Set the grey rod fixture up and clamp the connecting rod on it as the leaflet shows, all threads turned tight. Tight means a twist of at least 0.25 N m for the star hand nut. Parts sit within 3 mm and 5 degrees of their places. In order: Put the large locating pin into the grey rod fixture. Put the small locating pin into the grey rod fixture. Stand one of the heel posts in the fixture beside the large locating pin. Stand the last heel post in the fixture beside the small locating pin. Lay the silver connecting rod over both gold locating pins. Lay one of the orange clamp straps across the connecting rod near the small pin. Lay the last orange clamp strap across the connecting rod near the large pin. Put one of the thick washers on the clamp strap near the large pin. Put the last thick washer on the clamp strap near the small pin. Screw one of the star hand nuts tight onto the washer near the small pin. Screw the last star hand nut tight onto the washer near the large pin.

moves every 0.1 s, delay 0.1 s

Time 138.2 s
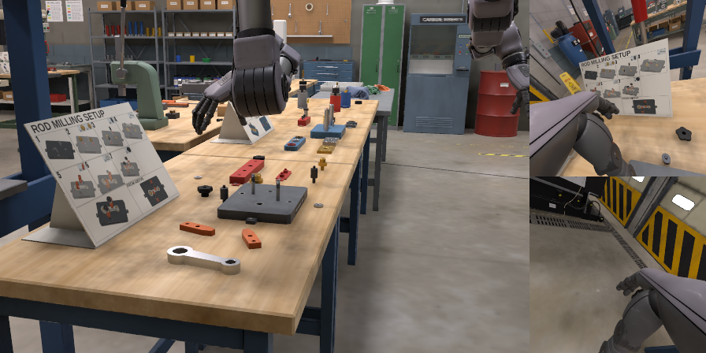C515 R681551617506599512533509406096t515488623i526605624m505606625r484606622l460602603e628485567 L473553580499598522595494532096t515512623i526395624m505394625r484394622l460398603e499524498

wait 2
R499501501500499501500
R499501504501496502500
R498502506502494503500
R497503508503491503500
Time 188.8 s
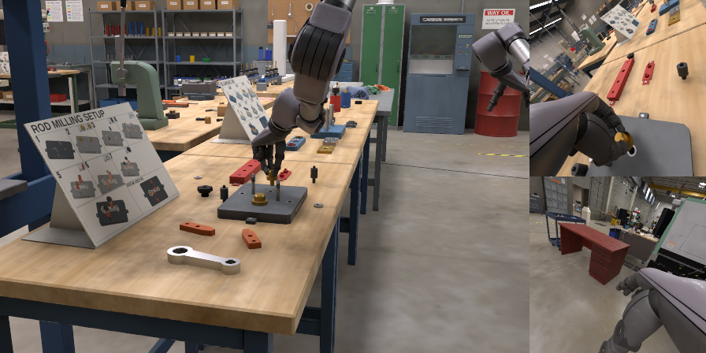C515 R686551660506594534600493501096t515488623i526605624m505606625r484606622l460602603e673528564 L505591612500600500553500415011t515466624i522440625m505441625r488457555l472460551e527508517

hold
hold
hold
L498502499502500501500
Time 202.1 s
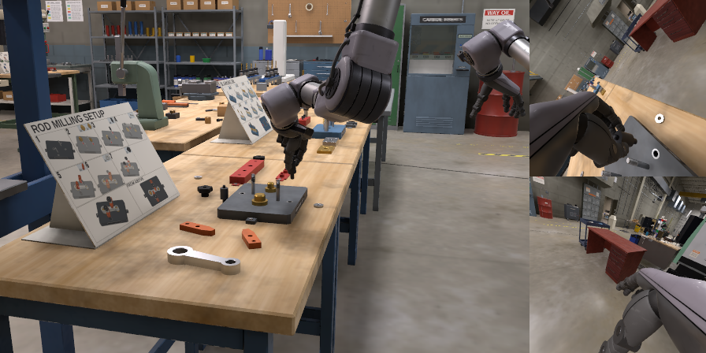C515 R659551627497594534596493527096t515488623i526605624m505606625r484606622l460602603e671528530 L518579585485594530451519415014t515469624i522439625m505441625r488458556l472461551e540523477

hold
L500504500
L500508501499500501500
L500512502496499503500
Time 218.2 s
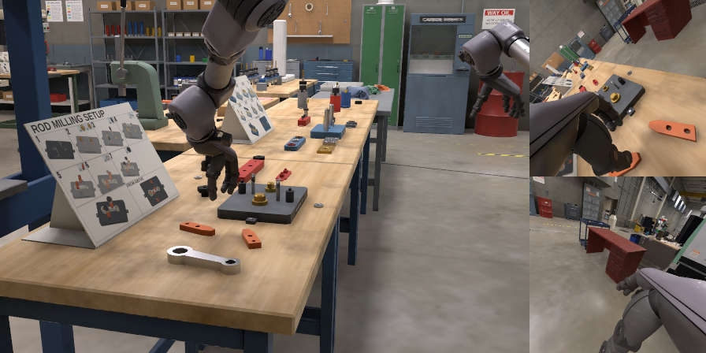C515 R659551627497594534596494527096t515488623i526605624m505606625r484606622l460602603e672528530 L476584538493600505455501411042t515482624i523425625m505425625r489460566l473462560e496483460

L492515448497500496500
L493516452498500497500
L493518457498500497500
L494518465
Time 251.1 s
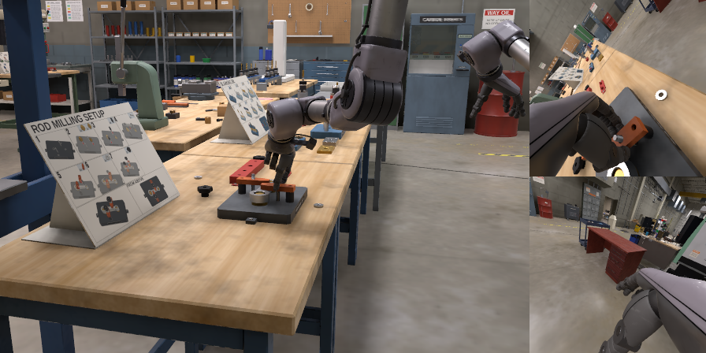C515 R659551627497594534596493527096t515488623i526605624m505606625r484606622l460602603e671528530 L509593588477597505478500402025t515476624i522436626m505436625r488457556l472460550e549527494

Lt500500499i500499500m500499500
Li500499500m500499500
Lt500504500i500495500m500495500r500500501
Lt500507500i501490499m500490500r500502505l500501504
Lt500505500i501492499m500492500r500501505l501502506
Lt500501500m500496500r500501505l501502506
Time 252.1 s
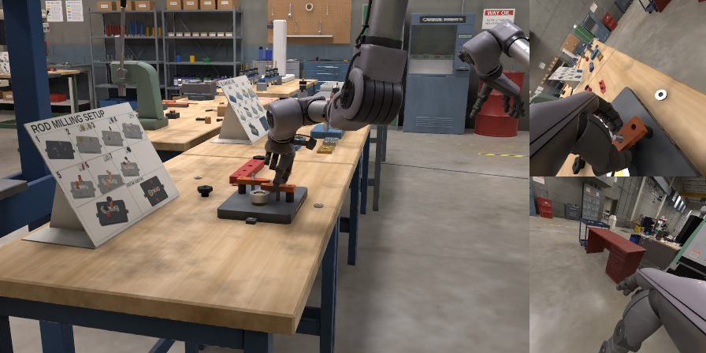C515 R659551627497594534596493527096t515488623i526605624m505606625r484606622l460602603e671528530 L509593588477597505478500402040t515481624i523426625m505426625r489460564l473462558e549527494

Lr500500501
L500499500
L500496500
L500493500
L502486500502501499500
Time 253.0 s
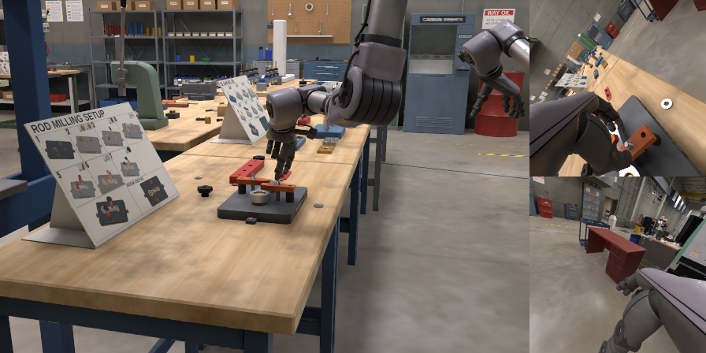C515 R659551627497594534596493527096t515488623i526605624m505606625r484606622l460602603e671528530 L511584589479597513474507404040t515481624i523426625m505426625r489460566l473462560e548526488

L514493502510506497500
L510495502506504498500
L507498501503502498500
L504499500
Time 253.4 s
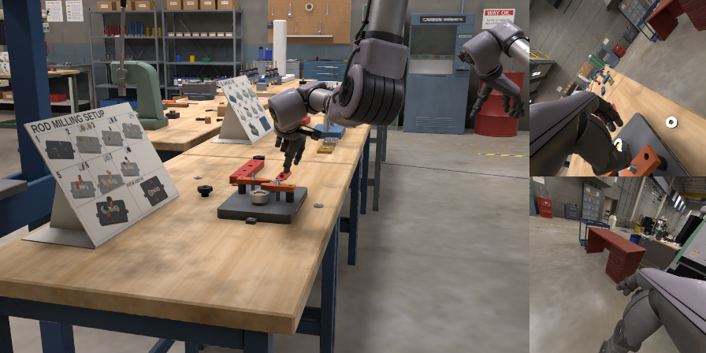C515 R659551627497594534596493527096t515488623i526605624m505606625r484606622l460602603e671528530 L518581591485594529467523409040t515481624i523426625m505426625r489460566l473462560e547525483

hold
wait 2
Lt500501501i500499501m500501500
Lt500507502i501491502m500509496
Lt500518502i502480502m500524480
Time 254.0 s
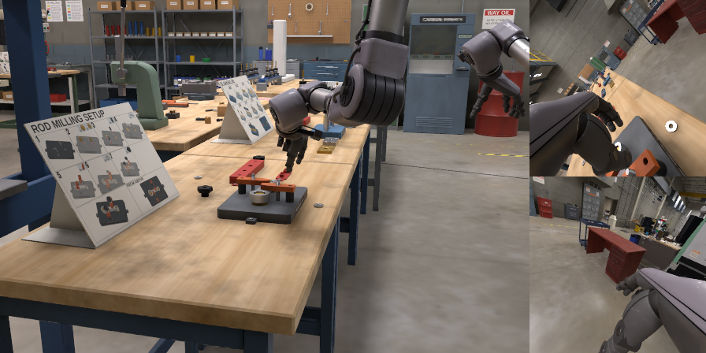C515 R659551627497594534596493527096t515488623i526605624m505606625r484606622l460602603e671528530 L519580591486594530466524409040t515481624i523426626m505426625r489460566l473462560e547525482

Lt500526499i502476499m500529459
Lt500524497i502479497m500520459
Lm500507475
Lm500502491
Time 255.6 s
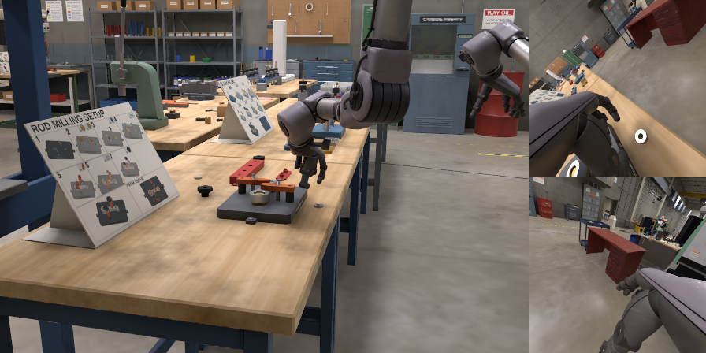C515 R659551627497594534596493527096t515488623i526605624m505606625r484606622l460602603e671528530 L532598595497600507455505411030t515483609i524420615m505457574r489460566l473462560e554528502

L506514502496502499500t500498500i499504499
L503508501i500501500
L502504500t501494499i500504499m500500498r500500499l500500499
L500502500t501500500i500501500m500500499r500501500l500501500
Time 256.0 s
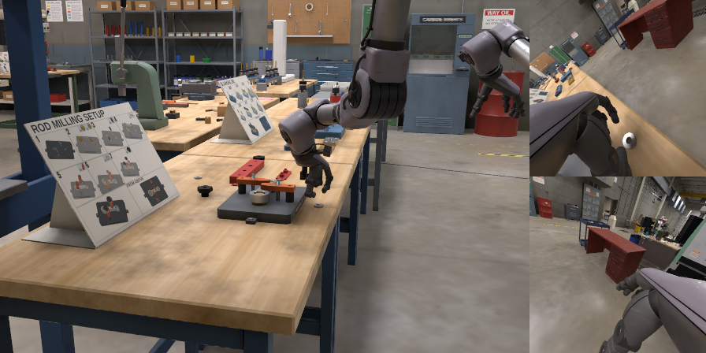C515 R659551627497594534596493527096t515488623i526605624m505606625r484606622l460602603e671528530 L536604596499600501451500413024t515480608i523426609m505457574r489460566l473462560e555527508

Lt500498499i500504499r500500499l500500499
Lt500493498i499508497m500500498r500500498l500500498
Lt499500500i500501500m500500501r500499500l500499500
Lt500503501i500497501r500500501l500500501
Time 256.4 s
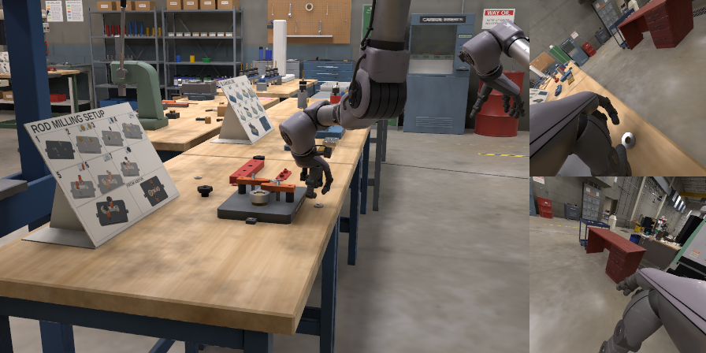C515 R659551627497594534596493527096t515488623i526605624m505606625r484606622l460602603e671528530 L536605596499600501451500413017t516476607i523431608m505456573r489460565l473462559e555527509

hold
Li500498501
hold
L500503500
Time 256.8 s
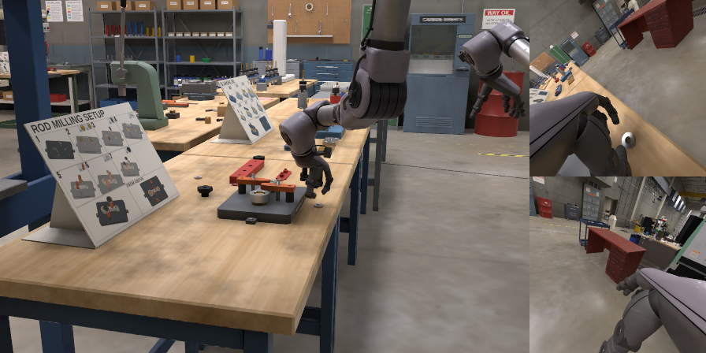C515 R659551627497594534596493527096t515488623i526605624m505606625r484606622l460602603e671528530 L536605596499600501451500413021t516478608i523428609m505457574r489460566l473462559e555527509

L500508499499500499500
L501512499
L500513500
L501512500
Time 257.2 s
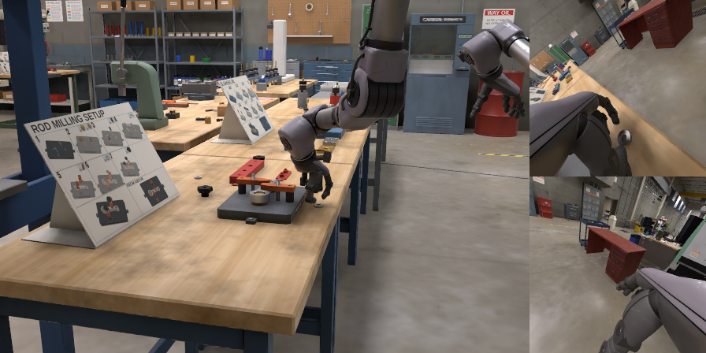C515 R659551627497594534596493527096t515488623i526605624m505606625r484606622l460602603e671528530 L536608595500600500451500413021t516479608i523429610m505457574r489460566l473462559e554527510

L500509500
L500505500
hold
hold
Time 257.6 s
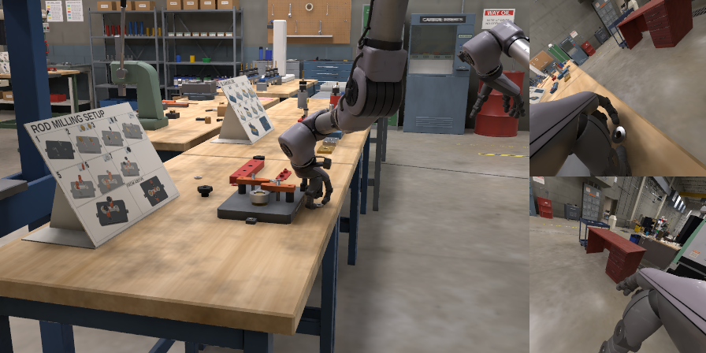C515 R659551627497594534596493527096t515488623i526605624m505606625r484606622l460602603e671528530 L536612595500600500451500413021t516479608i523429610m505457574r489460566l473462559e554526512

hold
Lt500496500i500503500
Lt500495500i500505500
hold
Li500505500
Li500505500
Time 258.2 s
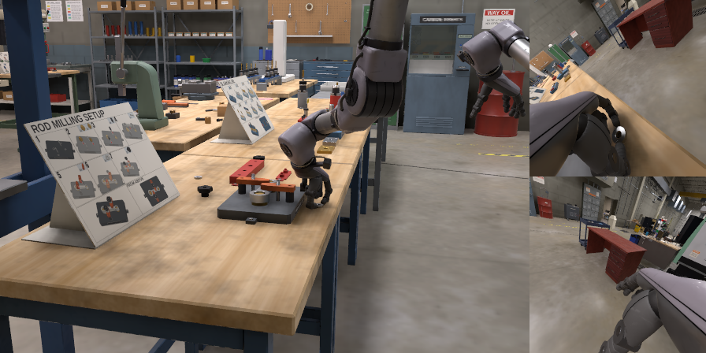C515 R659551627497594534596493527096t515488623i526605624m505606625r484606622l460602603e671528530 L536612595500600500451500413014t516474608i523433610m505457574r489460566l473462559e554526512

Lt500499500i500505500
Lt500498500i500502500
Lt500500499i500501499
Lt500497499i500503498m500500497r500500497l500500498
Li500504498
L500497500t500495499i499505498m500500497r500500497l500500497
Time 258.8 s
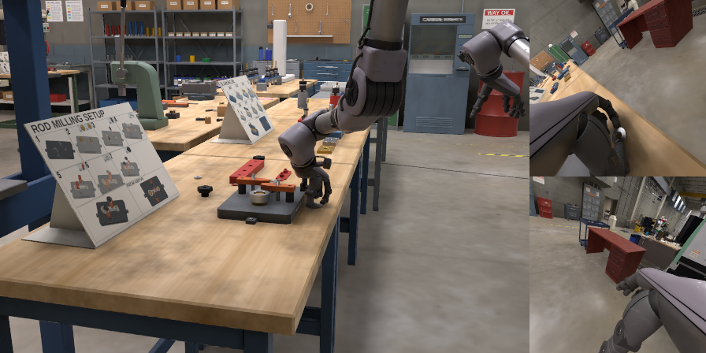C515 R659551627497594534596493527096t515488623i526605624m505606625r484606622l460602603e671528530 L536612595500600500451500413012t516474608i522437609m505456574r489460565l473462559e554526512

L500492500m500500497r500500497
L499484499m500500497l500500498
L497474499501499500500t501496499i500503500m500500497r500500497l500500498
L491466498503497502500t501497499i500502500m500500497r500499498l500500498
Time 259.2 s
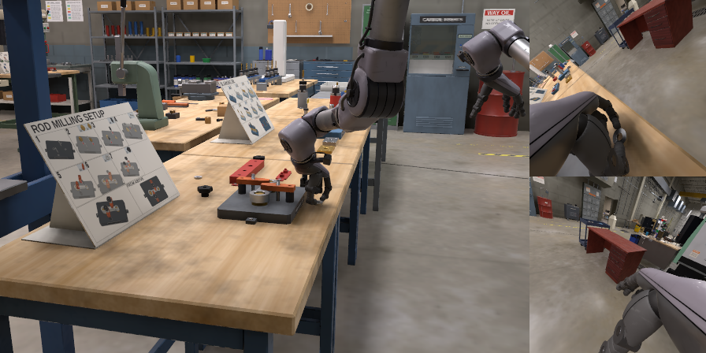C515 R659551627497594534596493527096t515488623i526605624m505606625r484606622l460602603e671528530 L536608595500600500451500413011t515473608i522438609m505456569r489460561l473462556e554527510

L481460496504494503500l500499498
L471463493502491503500i500503499
L462471492499488504500t501497499i500504498l500499499
L460483492496487504500t501496499m500499499r500499499l500499499
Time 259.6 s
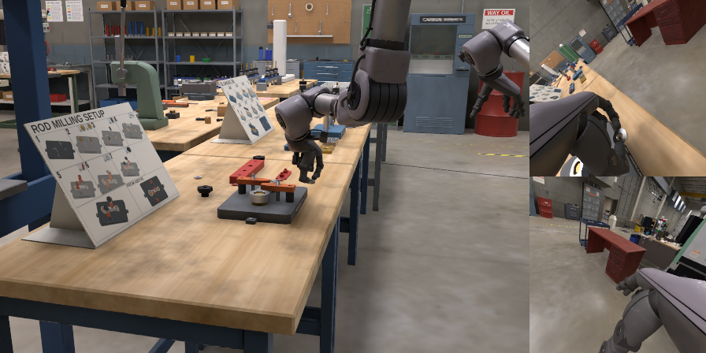C515 R659551627497594534596494527096t515488623i526605624m505606625r484606622l460602603e672528530 L528592593496600504459502409011t515473608i522438610m505456566r488459559l473462554e552527500

L463492494493489503500
L470498495491492501500t500497499
L479502497492494501500t500498499i500502499l500500501
L487504498494497501500m500501501r500500501
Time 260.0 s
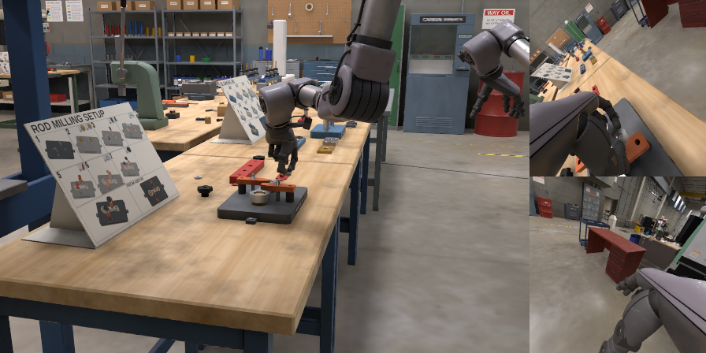C515 R659551627497594534596493527096t515488623i526605624m505606625r484606622l460602603e672528530 L512587590493599493474492404011t516473609i522438610m505455566r488458558l472461553e543526499

L493504499m500501502r500501502
L496502500499499500500
L499501499499499500500
L500500500
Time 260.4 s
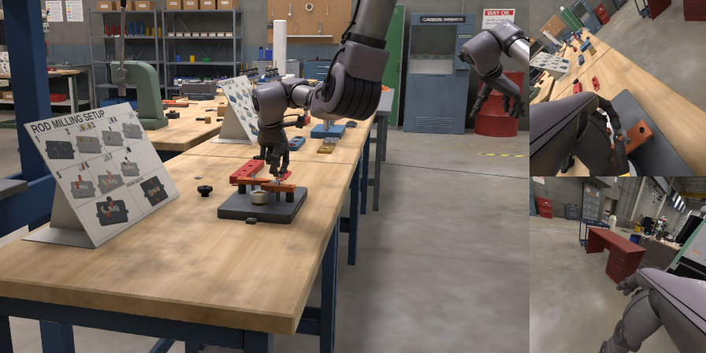C515 R659551627497594534596493527096t515488623i526605624m505606625r484606622l460602603e671528530 L508589589493599488478486404011t516473609i522438610m505456567r488459560l472461554e541525502

hold
hold
hold
L500501500504500498500
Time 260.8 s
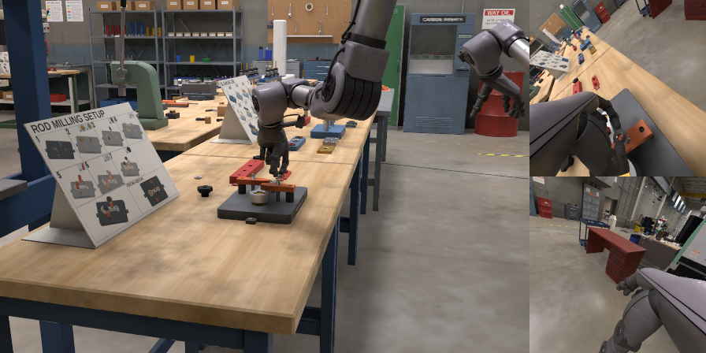C515 R659551627497594534596493527096t515488623i526605624m505606625r484606622l460602603e671528530 L508589589492599487478486404011t516473609i522438610m505456567r488459560l472461554e541525502

L499503500507500496500
L499505499507500495500
L499505500507500495500
L499507500505500497500
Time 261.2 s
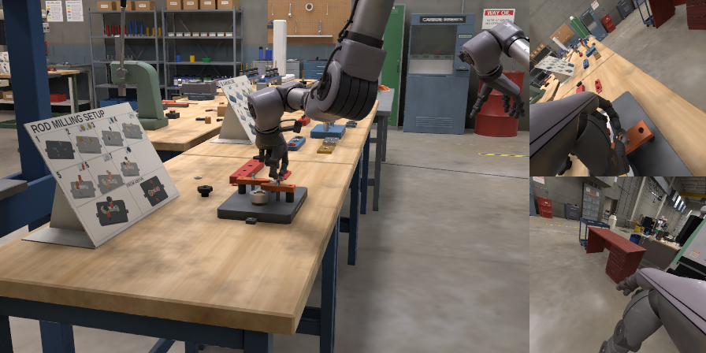C515 R659551627497594534596493527096t515488623i526605624m505606625r484606622l460602603e671528530 L508590589498600496477495403011t516473609i522438610m505456567r488459560l472461554e539525499

L500509499
L501510500
L500508501t501496499i500503499l500501501
hold
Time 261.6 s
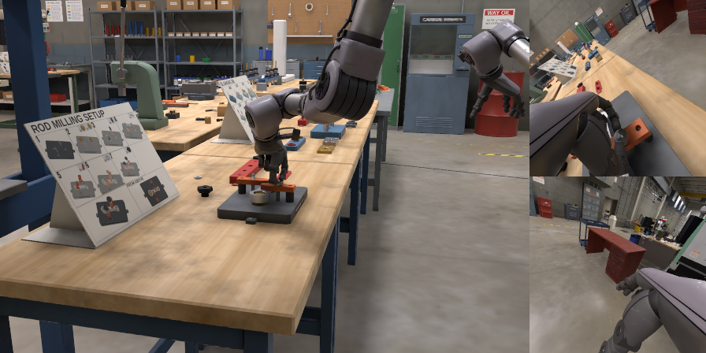C515 R659551627497594534596493527096t515488623i526605624m505606625r484606622l460602603e671528530 L508594589500600499477499403011t515473608i522438609m505456567r488459560l473461554e538525498

L500502500t500497499
Lt500496499
Li500504499r500500499l500500499
Li500503499m500500499
Lt500499500i500501500m500500499r500499500l500499500
Lt500501500i500499500m500500501r500500501l500500501
Lm500500501
Lt500502500i500498500
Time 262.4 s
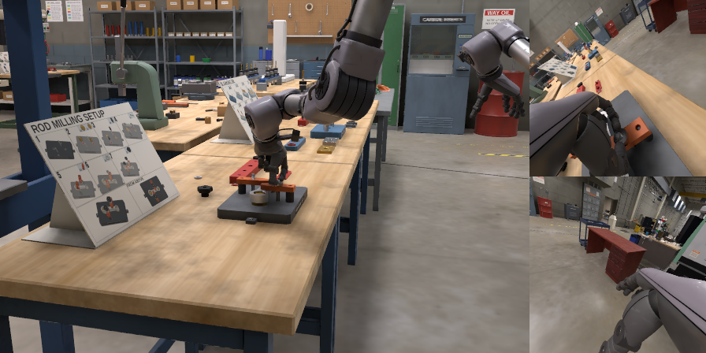C515 R659551627497594534596493527096t515488623i526605624m505606625r484606622l460602603e671528530 L508594589500600499477499403011t516473608i522438609m505456567r488459560l473461555e538525498

hold
Lt500504500i500496500
Lt500506500i501492500m500500502r500500502l500500501
Lt500504500m500500504r500501503l500501503
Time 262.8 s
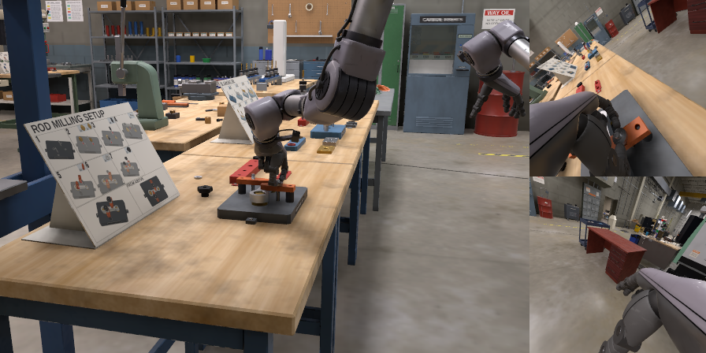C515 R659551627497594534596493527096t515488623i526605624m505606625r484606622l460602603e671528530 L508595589500600499477499403016t516477608i523435609m505456568r488459560l473462555e538525499

Lt500501500m500500505r500501504l500501503
Lm500500504r500501503l500500503
L500499500r500500502l500500502
hold
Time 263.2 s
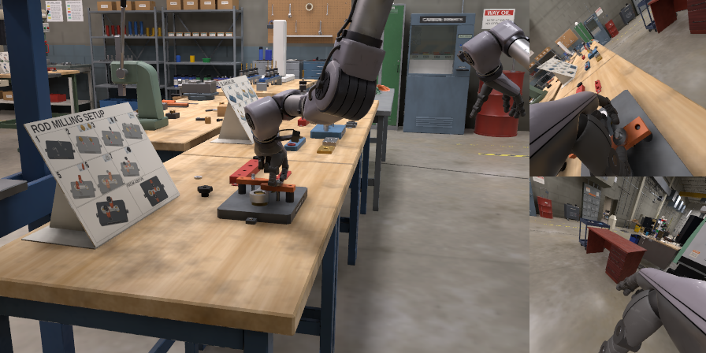C515 R659551627497594534596493527096t515488623i526605624m505606625r484606622l460602603e671528530 L508594589499600499477499403022t516479608i523429609m505457573r489460565l473462558e538525499

Lm500500501r500500501
L500499500
L500495500
L499490499
L496486495503495501500
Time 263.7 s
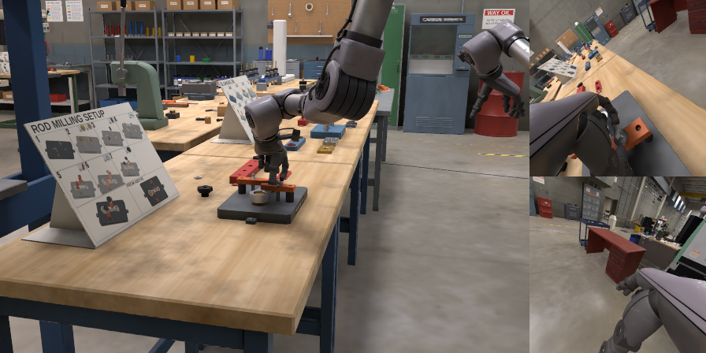C515 R659551627497594534596493527096t515488623i526605624m505606625r484606622l460602603e671528530 L508593589499600499477499403022t516479608i523429609m505457574r489460566l473462559e538525498

L493483490506490503500
L490486484508486504500
L488490483509485504500
L488493485508488503500
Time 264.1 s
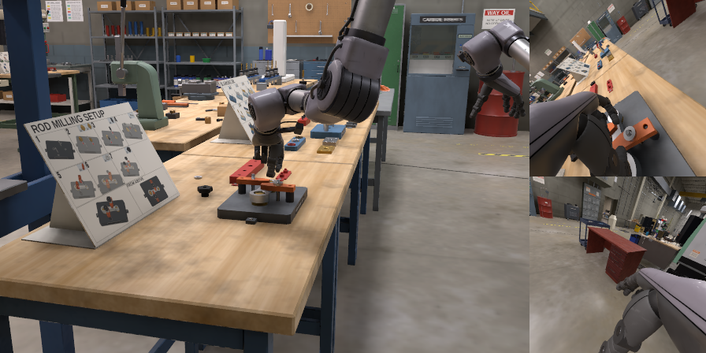C515 R659551627497594534596494527096t515488623i526605624m505606625r484606622l460602603e672528530 L505587585495600506490505401022t516479608i523429609m505457574r489460566l473462559e538524488

L491495489506492502500
L494497493
L497499496501499501500
L498499498
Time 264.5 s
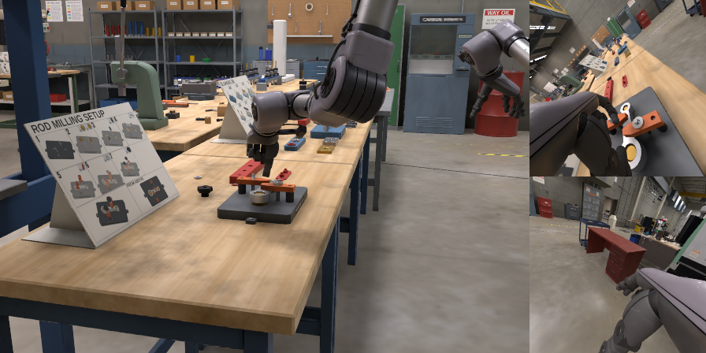C515 R659551627497594534596493527096t515488623i526605624m505606625r484606622l460602603e672528530 L501584580490599514503514401022t516479608i523429609m505457574r489460566l473462559e539522479

hold
hold
hold
B503500499
B509500496
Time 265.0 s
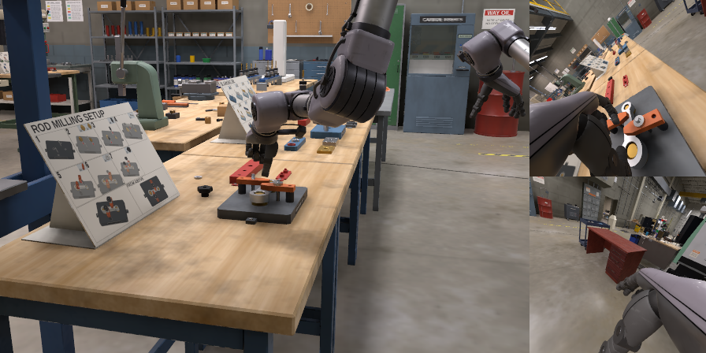C515 R659551627497594534596493527096t515488623i526605624m505606625r484606622l460602603e671528530 L501584580490598514503514401022t516479608i523429609m505457574r489460566l473462559e538522478

B518501493
B529502490
B538502486
B546502482
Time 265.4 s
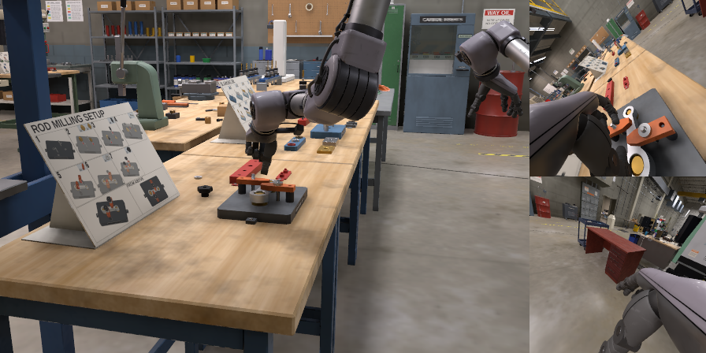C515 R660551631497594534596493526096t515488623i526605624m505606625r484606622l460602603e669528536 L500584586490599514502514401022t516479608i523429609m505457574r489460566l473462559e535522486

B552503480
B558503478
B563503477
B566503475
